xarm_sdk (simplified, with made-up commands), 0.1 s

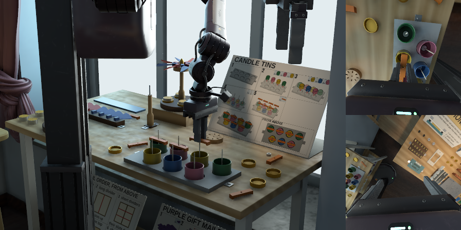R 393 -473 494, 0 0 -100, 0 -100 0, 110. L 266 141 105, 0 0 -100, -64 -77 0, 16. Base. Camera 215 -1367 665, -2 95 -31, 100 2 0
right.set_servo_cartesian([392.9, -473.3, 494.2, -179.9, 0.1, 0.0])
right.set_gripper_position(850)
left.set_servo_cartesian([265.9, 140.9, 104.8, 179.8, 0.1, -39.9])
left.set_gripper_position(121)
base.move(0.0, 0.0, 0.0)

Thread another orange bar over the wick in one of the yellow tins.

right.set_servo_cartesian([392.6, -473.2, 494.3, -179.9, 0.2, 0.0])
left.set_servo_cartesian([265.8, 141.0, 99.5, 179.7, 0.0, -39.8])
left.set_gripper_position(91)
